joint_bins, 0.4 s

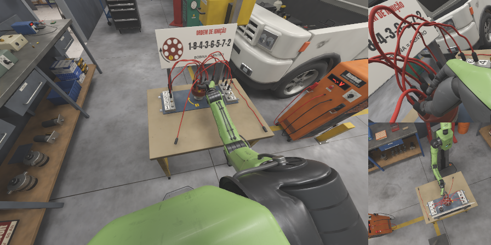R joints 22 19 80 -37 95, 706 -328 172, 81 38 -45, 41 -91 -4, 9, tips 17 31 125, 16 64 126, 7 45 63, -11 43 55. Torso joints 777. Base. Head -18 56. Camera 117 -22 700, 53 -17 -83, -31 -95 0

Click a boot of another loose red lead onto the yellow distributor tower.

128 128 128 128 128 12 126 131 128 128 125 128 127 127 138 128 126 137 128 128 128 128 128 128
